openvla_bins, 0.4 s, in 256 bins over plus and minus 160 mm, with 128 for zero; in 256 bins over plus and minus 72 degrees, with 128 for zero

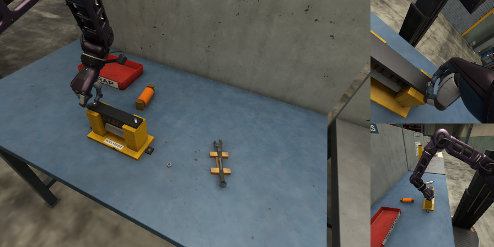R -281 -58 657, -5 68 73, -47 63 -62, 3, tips 15 27 90, 15 48 92, 6 36 54, -8 34 49, -18 33 45. Base. Camera 573, 5 -69 -72

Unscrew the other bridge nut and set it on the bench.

129 129 127 132 70 66 0 128 128 128 128 128 128 128 129 127 128 129 127 128 129 128 128 128 128
